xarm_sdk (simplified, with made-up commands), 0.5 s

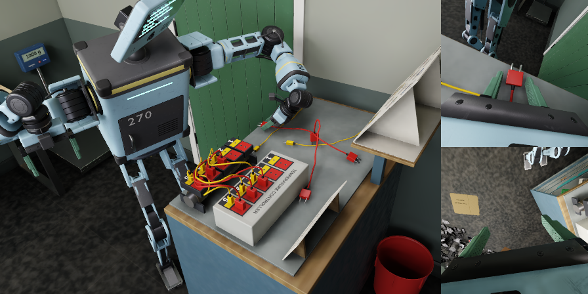R 321 -367 310, 0 0 -100, 0 100 0, 110. L 215 442 25, -60 -37 -71, -53 85 1, 48. Base. Camera 1303 -342 936, -71 36 -60, 52 85 -11
right.set_servo_cartesian([321.1, -367.1, 310.2, 180.0, 0.1, 180.0])
right.set_gripper_position(850)
left.set_servo_cartesian([215.3, 442.0, 25.3, 179.5, -44.6, -147.9])
left.set_gripper_position(368)
base.move(0.0, 0.0, 0.0)

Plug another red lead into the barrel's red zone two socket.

left.set_servo_cartesian([215.1, 441.6, 25.0, 179.6, -44.5, -148.0])
left.set_gripper_position(137)
base.move(0.1, -0.1, 0.0)
